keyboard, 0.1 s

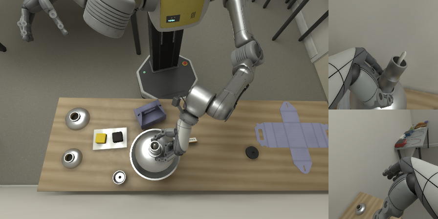R -385 473 453, 18 58 -79, -98 1 -22, 104, tips 9 -10 133, 25 112 135, 7 113 135, -11 113 131. L -6 621 92, -77 61 -18, -27 -6 96, 31, tips 13 -17 134, 17 -80 135, 7 -48 68, -11 -47 60. Camera 845, 3 93 36, 100 -4 0

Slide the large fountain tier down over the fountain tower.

L> f2 x15
